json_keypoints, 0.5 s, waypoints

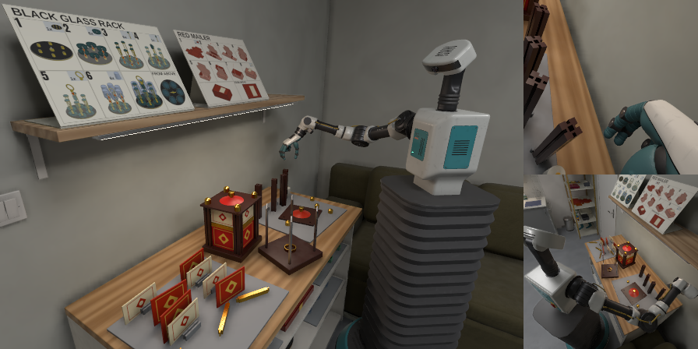R 455 -625 250, 0 0 -100, 99 16 0, 55, tips 15 12 124, 24 82 125, 6 82 125, -10 40 66, -21 39 60. Base. Camera 729 1032 724, -6 -94 -33, -100 6 0
{"arm": {"points": [455.2, -625.8, 370.3, 418.4, -631.5, 250.2, 492.4, -619.3, 250.4], "thumb": [15.3, 12.1, 124.2], "index": [23.6, 82.1, 125.4], "middle": [6.0, 82.1, 124.9], "ring": [-9.9, 39.7, 66.3], "little": [-21.4, 38.9, 59.9]}, "base": [0.0, 0.0, 0.000]}

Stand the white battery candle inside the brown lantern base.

{"arm": {"points": [466.3, -621.5, 211.1, 428.1, -619.2, 91.3, 503.4, -623.7, 91.0], "thumb": [15.2, 12.2, 124.3], "index": [23.6, 82.6, 125.4], "ring": [-9.9, 39.8, 66.4], "little": [-21.2, 39.0, 60.0]}, "base": [0.0, 0.3, 0.000]}
